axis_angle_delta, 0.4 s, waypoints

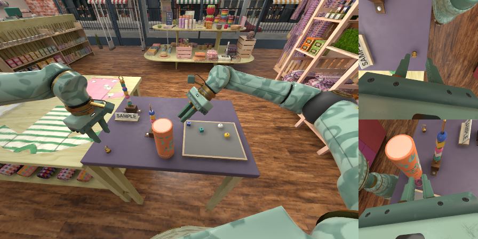R 467 -113 1131, -9 71 -70, 99 13 0, 18. L 460 198 1114, -1 0 -100, -87 49 1, 38. Base. Camera 118 -19 1472, 70 -16 -70, -23 -97 0

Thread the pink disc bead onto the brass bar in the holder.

right position: 4.9 4.7 5.5; rotation: -0.02 -0.85 -0.53 0.3; gripper: 1.3
left position: 0.0 0.0 0.0
base: 0.0 0.0 0.0
